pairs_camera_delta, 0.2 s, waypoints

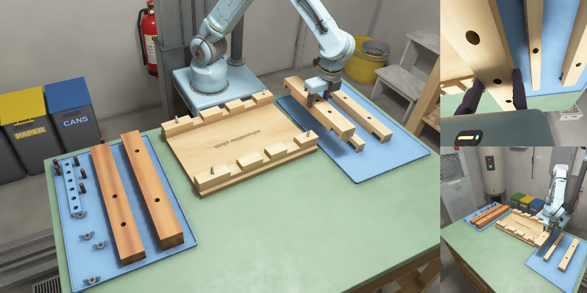R 338 -154 1170, 0 72 69, 91 -29 31, 50. Base. Camera 821, 0 -72 -69

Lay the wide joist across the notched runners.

position x=-96 y=-4 z=-17 rotation rx=+0.0 ry=+0.3 rz=+0.8 grip=-10
